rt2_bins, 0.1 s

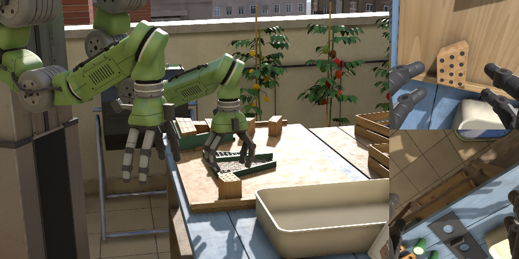R 397 -231 229, 0 0 -100, 0 100 0, 126, tips 18 -74 147, 18 74 147, -18 74 147, -18 -74 147. L 419 146 113, 0 1 -100, 71 70 1, 71, tips 18 44 146, 18 -43 146, -18 -44 146, -18 44 147. Base. Camera 950 -1197 613, -41 87 -27, 91 42 -3

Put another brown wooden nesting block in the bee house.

0 128 128 128 128 128 128 0 128 128 128 128 128 128 128 128 128 128 128 128 128 128 126 128 128 128 110 128 128 128 128 128 128 128 128 128 128 128 128 128 128 128
